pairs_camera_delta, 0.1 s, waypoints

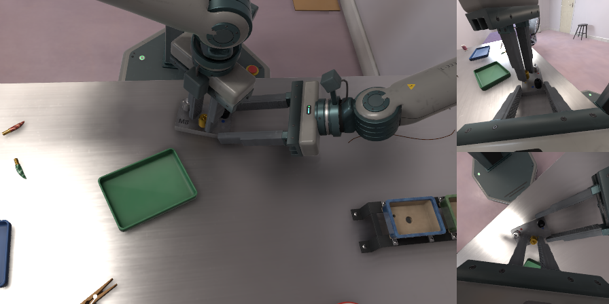R -44 -61 734, -14 43 89, 74 64 -19, 28. L 0 -56 762, -94 2 34, 14 -88 45, 60. Camera 672, 14 -43 -89

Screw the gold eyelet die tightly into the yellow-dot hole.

R: position x=+0 y=+0 z=-1 rotation rx=+6.6 ry=-19.6 rz=-41.0 | L: position x=+0 y=+0 z=-1 rotation rx=-0.2 ry=-0.2 rz=-0.3 grip=-10
